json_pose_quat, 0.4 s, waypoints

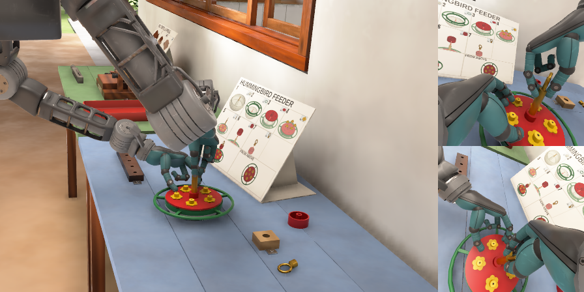R 432 -68 113, -21 -17 -96, 76 59 -27, 4, tips 13 35 124, 25 58 126, 6 51 123, -10 43 56. L 432 -17 56, 2 -78 -63, -99 5 -10, 52, tips 16 -13 124, 24 -80 125, 6 -80 125, -10 -40 66. Base. Camera -281 -1199 640, 54 78 -32, 83 -55 6
{"right": {"position": [0.432, -0.068, 0.113], "rotation": [0.057, -0.438, -0.889, 0.122], "gripper": 0.004, "thumb": [0.013, 0.035, 0.124], "index": [0.025, 0.058, 0.126], "middle": [0.006, 0.051, 0.123], "ring": [-0.010, 0.043, 0.056]}, "left": {"position": [0.432, -0.017, 0.056], "rotation": [0.281, 0.607, -0.668, 0.327], "gripper": 0.052, "thumb": [0.016, -0.013, 0.124], "index": [0.024, -0.080, 0.125], "middle": [0.006, -0.080, 0.125], "ring": [-0.010, -0.040, 0.066]}, "base": [0.000, 0.000, 0.000]}

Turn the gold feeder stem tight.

{"right": {"position": [0.429, -0.067, 0.113], "rotation": [0.097, -0.706, -0.695, 0.095], "gripper": 0.000, "thumb": [0.020, 0.055, 0.116], "index": [0.021, 0.044, 0.120], "middle": [0.006, 0.048, 0.122]}, "left": {"position": [0.425, -0.016, 0.043], "rotation": [0.283, 0.606, -0.672, 0.316], "gripper": 0.054, "thumb": [0.007, -0.012, 0.123], "index": [0.024, -0.081, 0.125], "middle": [0.003, -0.081, 0.126], "ring": [-0.010, -0.041, 0.066]}, "base": [0.000, -0.001, 0.000]}
